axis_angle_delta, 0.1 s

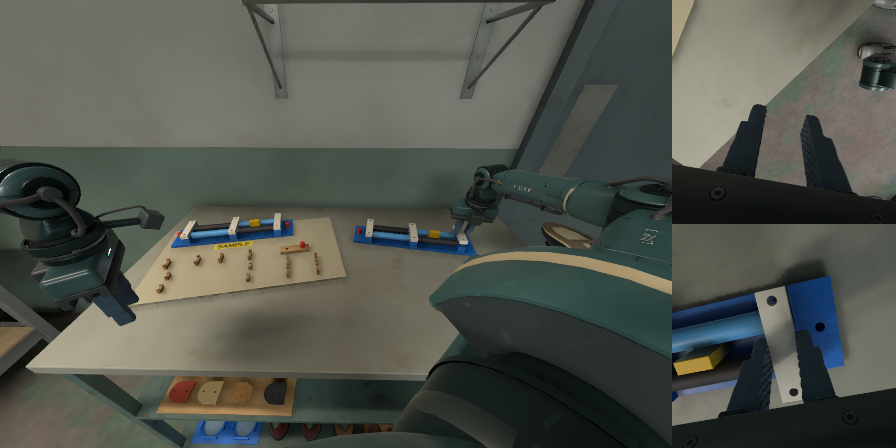R 280 -736 857, 13 -15 -98, -77 -63 -1, 21. L 485 58 970, 0 1 -100, -99 16 0, 30. Base. Head -40 34. Camera 97 -57 1285, 63 -53 -56, -65 -76 0

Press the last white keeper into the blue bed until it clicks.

right position: 0.0 0.0 -1.2; gripper: 0.0
left position: 0.0 0.0 0.1
head: 0.1 0.0
